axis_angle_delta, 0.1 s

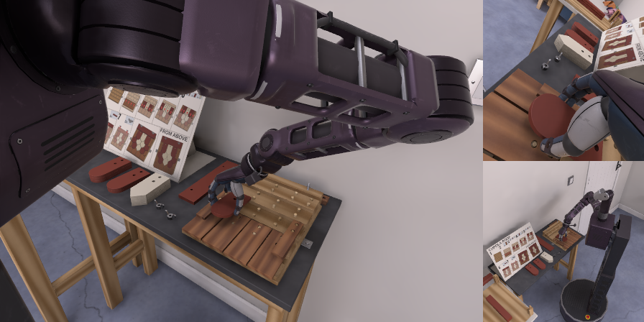R 341 -178 62, -13 5 -99, 39 92 0, 51, tips 13 7 104, 20 70 105, 5 70 105, -8 35 47, -18 35 43. Base. Camera -153 -272 475, 86 11 -50, 16 -98 6

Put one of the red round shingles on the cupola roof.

position: 0.0 0.0 -0.4; rotation: 0.11 0.00 -0.99 0.5; gripper: 3.6; thumb: 0.1 1.2 -0.1; index: 0.0 -0.8 -0.1; middle: 0.0 -0.5 -0.1; ring: 0.0 0.0 0.0; little: 0.0 0.0 0.0
base: 0.0 0.0 0.0
